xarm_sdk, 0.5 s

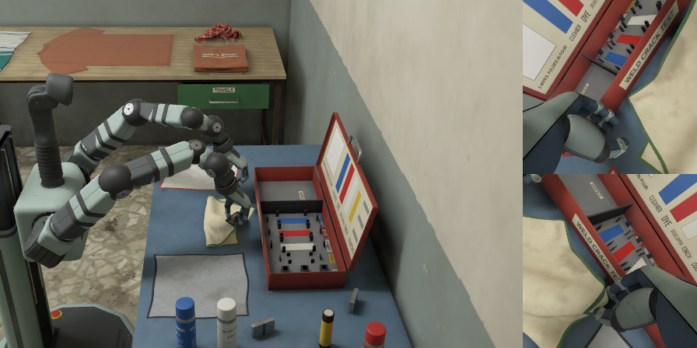R 589 -133 89, -26 0 -96, 96 13 -26, 7, tips 13 29 104, 17 50 105, 4 48 105, -10 46 103. L 600 80 81, -15 0 -99, -98 15 15, 19, tips 13 -23 104, 18 -55 106, 3 -55 105, -10 -56 102. Base. Camera 528 -1606 1132, 8 85 -52, 100 -8 3
right.set_servo_cartesian([588.6, -132.9, 89.3, -164.9, -2.2, 97.3])
right.set_gripper_position(69)
right.move_thumb(12.9, 29.4, 104.4)
right.move_index(17.2, 49.5, 105.1)
right.move_middle(3.5, 47.5, 105.4)
right.move_ring(-10.5, 46.4, 102.6)
left.set_servo_cartesian([599.5, 80.4, 80.6, 171.6, -1.2, -98.8])
left.set_gripper_position(201)
left.move_thumb(12.7, -23.2, 104.3)
left.move_index(17.6, -55.1, 105.6)
left.move_middle(3.4, -54.8, 104.9)
left.move_ring(-10.5, -55.6, 102.4)
base.move(0.0, 0.0, 0.0)

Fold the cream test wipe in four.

right.set_servo_cartesian([588.7, -133.0, 89.2, -164.9, -2.2, 97.3])
right.set_gripper_position(0)
right.move_thumb(13.0, 37.2, 104.6)
right.move_index(17.2, 42.3, 105.2)
right.move_middle(3.5, 37.2, 105.6)
right.move_ring(-10.5, 38.5, 101.6)
left.set_servo_cartesian([620.5, 50.2, 46.6, 180.2, -0.8, -100.1])
left.set_gripper_position(202)
left.move_thumb(12.7, -23.8, 104.2)
left.move_index(17.7, -54.9, 105.3)
left.move_middle(3.4, -55.0, 104.7)
left.move_ring(-10.4, -55.6, 102.3)
base.move(0.1, 0.0, 0.0)
